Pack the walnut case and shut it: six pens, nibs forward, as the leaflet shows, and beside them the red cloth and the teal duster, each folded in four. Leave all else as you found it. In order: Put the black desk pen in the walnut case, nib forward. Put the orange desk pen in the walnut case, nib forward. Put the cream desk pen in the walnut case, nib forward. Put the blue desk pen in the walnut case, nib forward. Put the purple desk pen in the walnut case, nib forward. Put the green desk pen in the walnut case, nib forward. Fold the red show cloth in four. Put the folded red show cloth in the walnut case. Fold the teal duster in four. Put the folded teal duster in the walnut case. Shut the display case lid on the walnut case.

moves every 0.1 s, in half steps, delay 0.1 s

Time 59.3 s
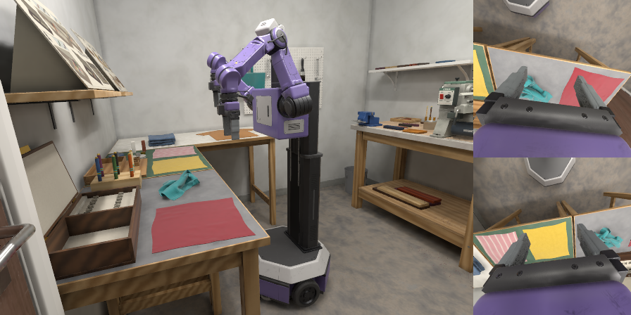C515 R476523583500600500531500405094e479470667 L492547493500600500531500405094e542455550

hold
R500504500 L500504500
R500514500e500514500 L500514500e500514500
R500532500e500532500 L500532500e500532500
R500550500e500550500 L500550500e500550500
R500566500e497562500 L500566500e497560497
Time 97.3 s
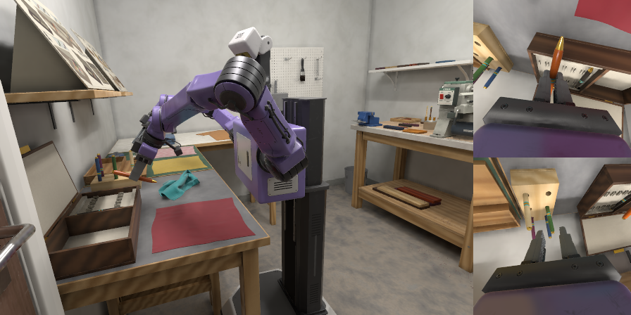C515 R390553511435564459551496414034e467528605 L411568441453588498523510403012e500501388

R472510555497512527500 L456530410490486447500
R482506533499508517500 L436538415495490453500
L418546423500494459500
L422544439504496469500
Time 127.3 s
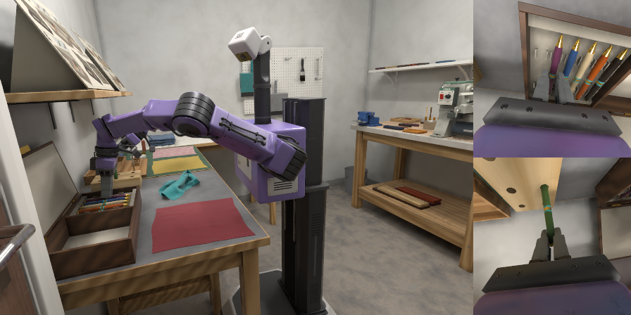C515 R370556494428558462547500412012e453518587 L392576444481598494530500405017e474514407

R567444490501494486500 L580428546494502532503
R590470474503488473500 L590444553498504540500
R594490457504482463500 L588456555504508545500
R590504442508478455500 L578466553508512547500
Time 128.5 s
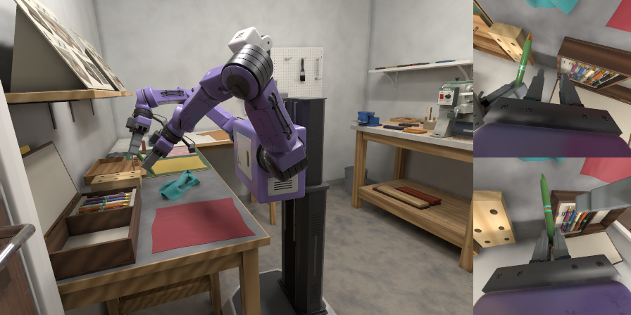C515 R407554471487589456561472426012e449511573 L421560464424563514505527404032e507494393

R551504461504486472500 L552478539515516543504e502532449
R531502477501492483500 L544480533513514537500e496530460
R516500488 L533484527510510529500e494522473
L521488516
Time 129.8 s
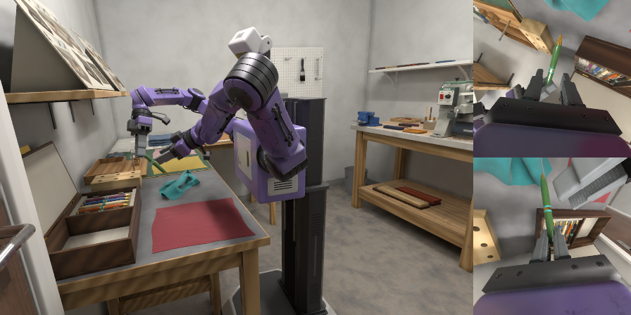C515 R412555467498590456562466429012e447511568 L427557470414544524491533406036e507499386

L468516510
L461520511496502504500
L460520512496502504500
L466518510
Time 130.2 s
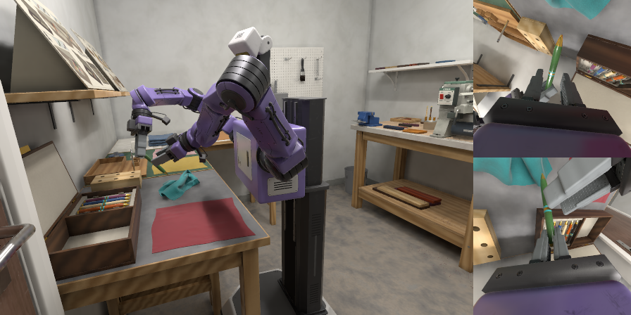C515 R412555467498590456561466429012e447511568 L422560471413543524489531406036e502500388

L473514509497502503470
hold
hold
hold
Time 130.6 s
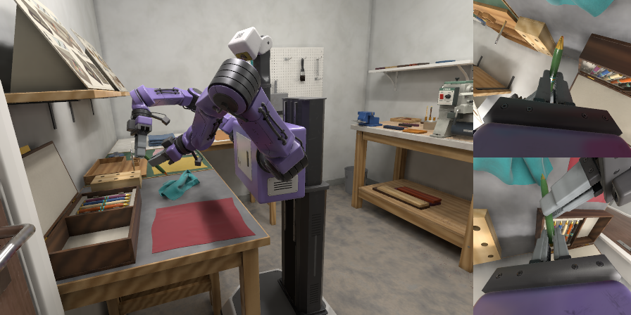C515 R411555468498590457562467429012e447511568 L420562472413543525488530405012e498501390

R504498499500500497518
hold
hold
hold
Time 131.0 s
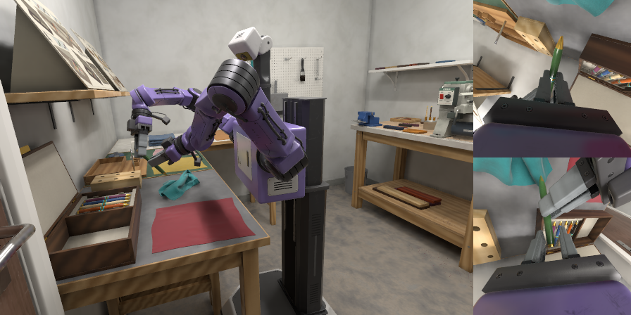C515 R412555467499590457561466429030e447511568 L419562472413543524488530405012e498501390

R500496503500500500500
R498480515
R500460533501498501500
R509452551506484503500 L496502496499498496500
R526458563512466508500 L490504493496496490500
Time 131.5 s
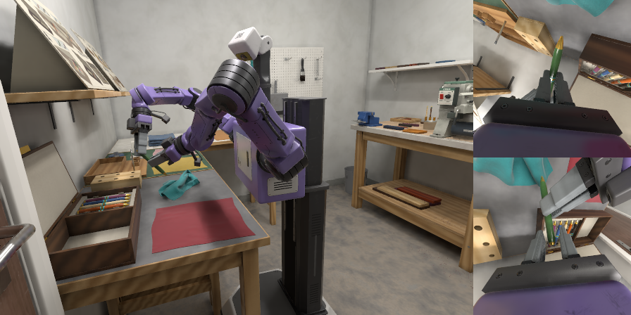C515 R412552470499590457562467429030e448510570 L419562472413543525488530405012e498501390

R541482563518448511500 L481508485494492479500
R553508557521434514503 L473512479492488467500
R557528551525426515500e498514518 L467514473489486458500
R560538548526422517500 L464516470486484453500
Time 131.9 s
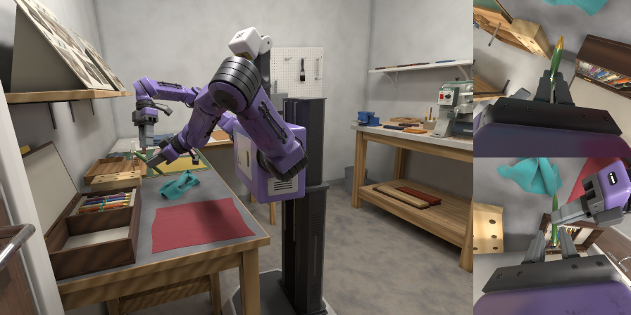C515 R417549479503593464579476444033e450511574 L417563470417553519495528404012e499498393

R559542546526422517500 L463516469487482450500
R559542546526422517500 L463516469487482450500e469504531
R559542546528422515500 L465516467488482449500e456514526
R558540545528422515500 L466516469488482449500e448522526
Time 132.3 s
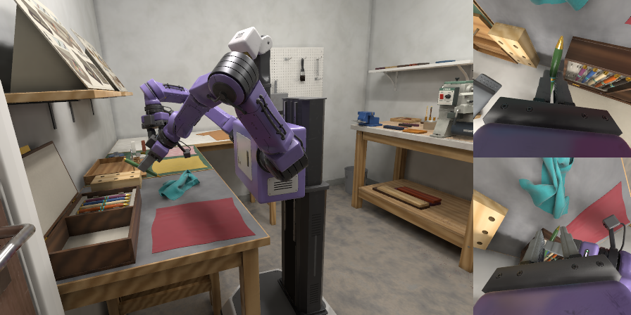C515 R426555486506598479597489477033e449513576 L411566465431572508510521403012e496497398

R555540545528424515500 L463518466487484447500e443526530
R552538542525428515505 L460520466487484447500e437532538
R542530534521440514500 L452524463490484447500e430542542
R533524527517454509500 L442528458491486449500e426552546
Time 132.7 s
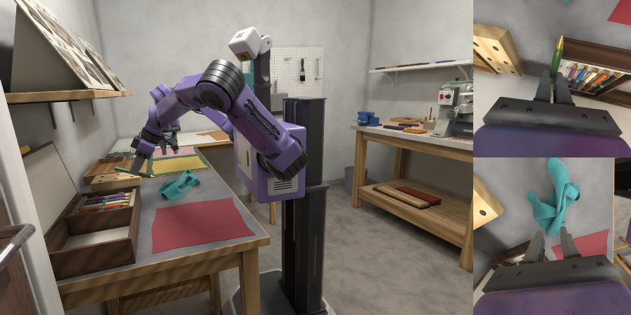C515 R435561493502600496598499518038e449514578 L404569459456590497524508403012e487502403

L426538451496490452500e419568545
L414546448499494457500e416582544
L419544453503496468500
R501500501500498500500 L434536463502498479500
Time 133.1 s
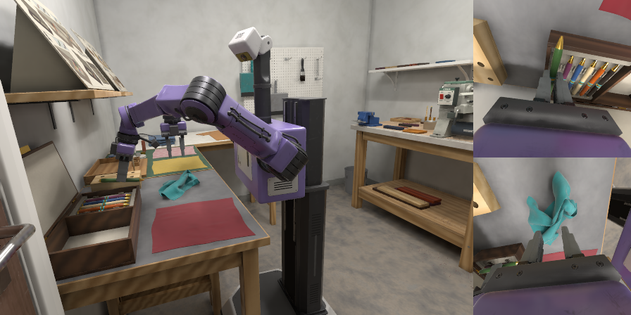C515 R437563495500600500595500530038e449514578 L393575452479598494529500404012e475513410

L459522476
hold
hold
hold
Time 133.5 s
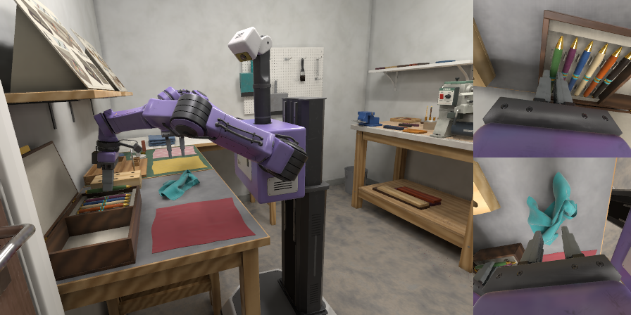C515 R437563495500600500595500530038e449514578 L388577449483598494530500405012e471517412

hold
hold
L500510500
L500518500501500499500
L500528500
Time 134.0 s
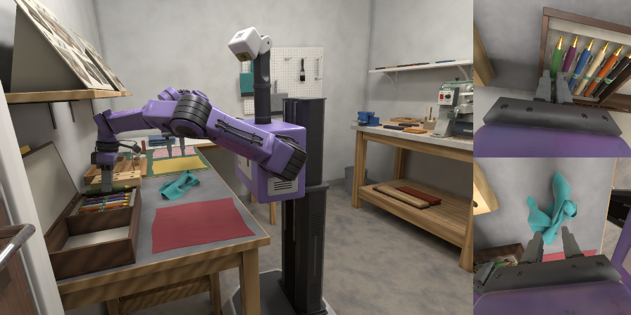C515 R437563495500600500595500530038e449514578 L388578449483598494530500405012e471518412

L500530500
L500526500
L500520500500500500510
L500512500500500500505
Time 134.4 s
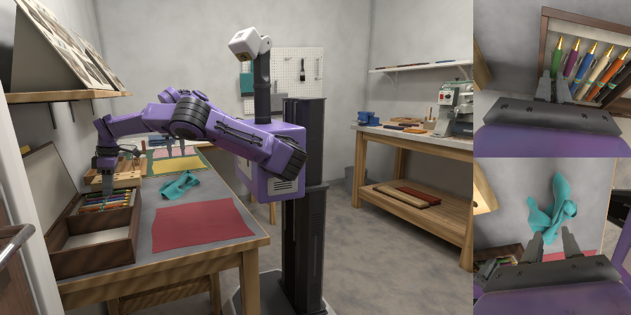C515 R437563495500600500595500530038e449514578 L388583449484599495530500405020e470519412

L500506500
hold
L499498501
L500482500
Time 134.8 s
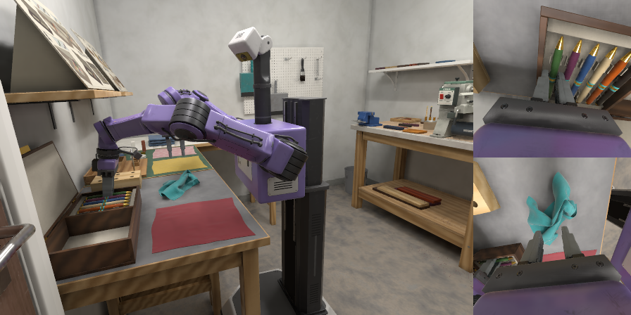C515 R437563495500600500595500530038e449514578 L388583449484599495530500405017e470519412

L504464499
L520442492500512500500
L542430483499526499500e533466459
L576438468497548497500e550462421
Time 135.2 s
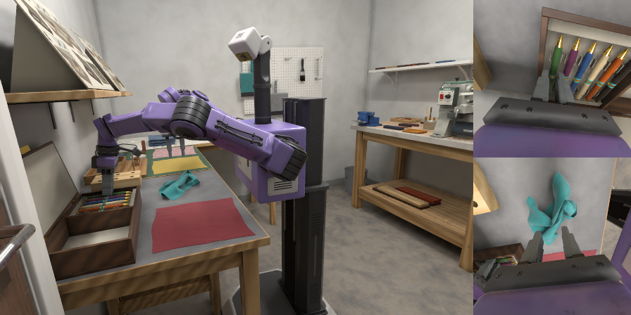C515 R437563495500600500595500530038e449514578 L389578448484599495528500404017e472516410

R501500499 L608454455496566493500e565470394
L628472442495578491500e578480375
R502502496 L637484434496584490505
R506504486 L638496425496582490500
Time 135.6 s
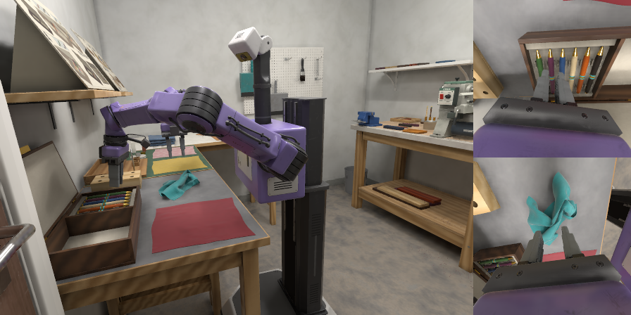C515 R437563495500600500595500530038e449514578 L406571441486599499492498400022e482512394

R513510469 L635504417495578491504
R527520437500502500500e480488443 L631510409495574491500e597534384
R539530407500504500503e473484414 L627514405495572491504e601546391
R549538382500506500500e470482387 L626516401495570491500e605556398
